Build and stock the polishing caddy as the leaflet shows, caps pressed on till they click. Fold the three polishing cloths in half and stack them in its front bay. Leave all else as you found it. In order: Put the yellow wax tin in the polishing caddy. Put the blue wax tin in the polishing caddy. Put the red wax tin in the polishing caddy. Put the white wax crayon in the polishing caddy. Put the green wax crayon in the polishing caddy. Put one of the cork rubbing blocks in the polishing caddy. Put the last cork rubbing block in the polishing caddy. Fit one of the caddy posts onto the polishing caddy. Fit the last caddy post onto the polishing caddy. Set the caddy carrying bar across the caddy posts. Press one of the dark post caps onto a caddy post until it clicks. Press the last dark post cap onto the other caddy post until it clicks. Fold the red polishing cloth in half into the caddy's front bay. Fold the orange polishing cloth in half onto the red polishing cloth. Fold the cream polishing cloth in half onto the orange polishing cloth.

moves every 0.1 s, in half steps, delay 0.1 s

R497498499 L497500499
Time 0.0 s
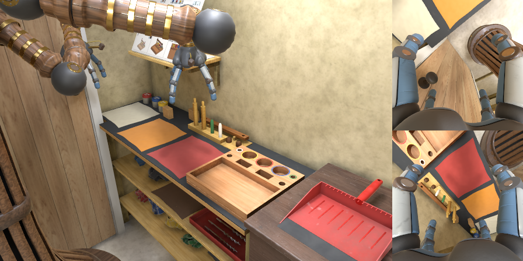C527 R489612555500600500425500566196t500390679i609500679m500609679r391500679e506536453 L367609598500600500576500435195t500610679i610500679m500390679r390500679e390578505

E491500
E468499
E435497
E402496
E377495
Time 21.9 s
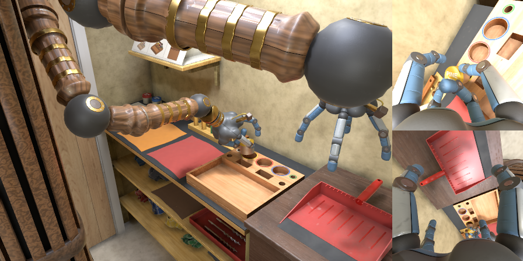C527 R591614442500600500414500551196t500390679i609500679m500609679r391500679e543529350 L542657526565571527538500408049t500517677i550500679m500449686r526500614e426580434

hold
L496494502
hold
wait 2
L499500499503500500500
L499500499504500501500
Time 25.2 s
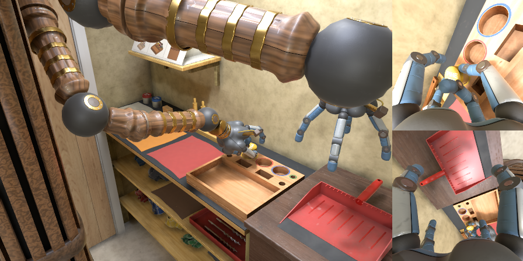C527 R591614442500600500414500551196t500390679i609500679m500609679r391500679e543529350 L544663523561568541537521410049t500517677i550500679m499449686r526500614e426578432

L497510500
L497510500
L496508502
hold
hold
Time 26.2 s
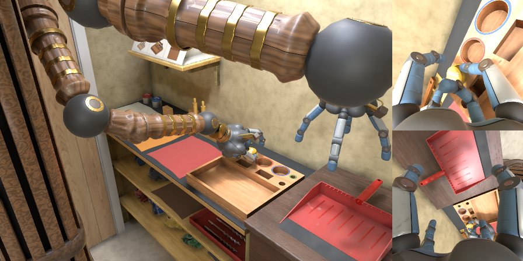C527 R591614442500600500414500551196t500390679i609500679m500609679r391500679e543529350 L544667523561568541537521410055t500521676i550500679m499446686r526500614e426580433

L497500500t500508502m501496499
Lt500507503
Lm500496499
Lt500503502m500496499
Lt500503503
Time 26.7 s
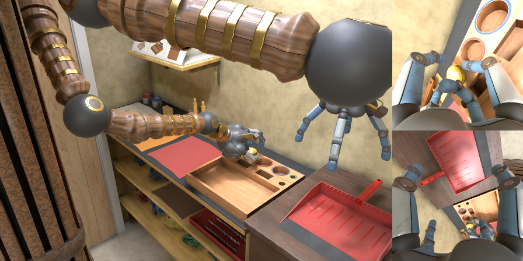C527 R591614442500600500414500551196t500390679i609500679m500609679r391500679e543529350 L544667523561568541537521410067t500528678i550500679m500441684r526500614e426580433

Lt500504503m500496499
Lt500505503m500496499
Lt500506502
L499498501t500507502m500496499
L497486500t500508501
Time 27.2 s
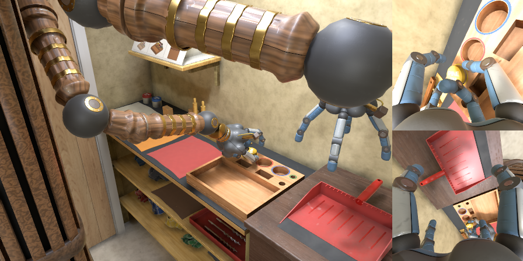C527 R591614442500600500414500551196t500390679i609500679m500609679r391500679e543529350 L544666523561568540537520410073t500529679i550500679m500436683r526500614e426580433

L496470499m500498498
L489452500t500500499
L476442505497498500500t500496499m500500499e491484481
L451442517491496497500t500495499m500501499e474500484
L428452531488494495500m500502499
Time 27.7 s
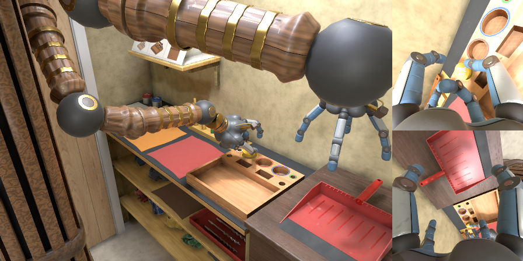C527 R591614442499600500414500551196t500390679i609500679m500609679r391500679e543529350 L541655523561569540538519409080t500533679i550500679m500434681r526500614e424577430

L415464538487494493500t500498500
L412474544484492494500m500502499e491492486
L413482550486490495500t500499500m500502499e523466481
L416486553486490495500e531466488
L419492558490488496500e520488502
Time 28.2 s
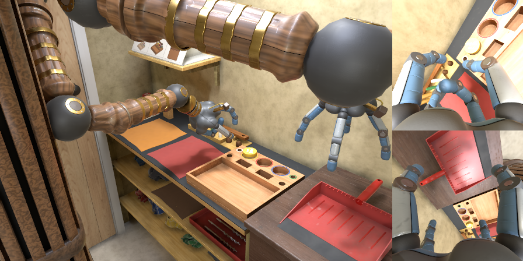C527 R591614442500600500414500551196t500390679i609500679m500609679r391500679e543529350 L518647535562570535545505411073t500530679i550500679m500437679r526500614e417577426

L420496562493486496500e502514513
L422498567494486497500e489530520
L426498568496484499500e488532524
L428500569499482499500e490532526
L429502568499482499500
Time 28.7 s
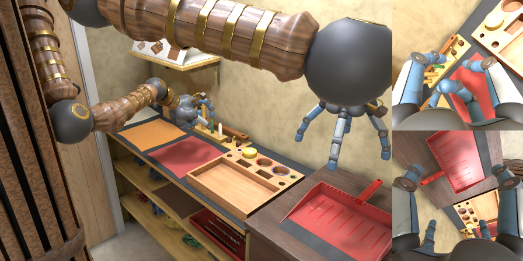C527 R591614442500600500414500551196t500390679i609500679m500609679r391500679e543529350 L498646552559571539557498418072t500530679i550500679m500438679r526500614e416582429

L429500568500482500500
L430500569500482500500
L430500569500482500500
L429502571500480503500
L430500572501480501500
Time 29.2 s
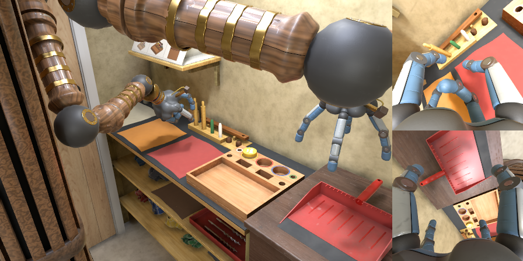C527 R591614442500600500414500551196t500390679i609500679m500609679r391500679e543529350 L479647572552571548570497428072t500530679i550500679m500438679r526500614e417588436

L432500570501480501500e525510534
L432500570501480501500e528510537
L433500572501482501500e524516542
L433502572501482501500
L433502572501482501500
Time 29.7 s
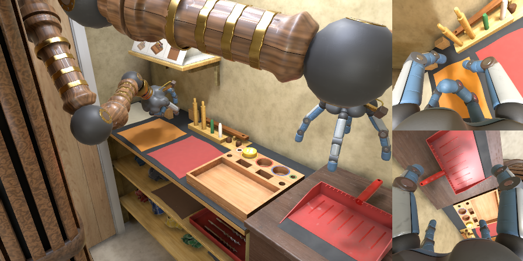C527 R591614442500600500414500551196t500390679i609500679m500609679r391500679e543529350 L460647592542571557582499442072t500530679i550500679m500438679r526500614e423593447

L435500573501484501500
L436500575501486501500e475546559
L435502576501486501500e449556564
L438504576500488500500e436558569
L445504580500490500500e436552575
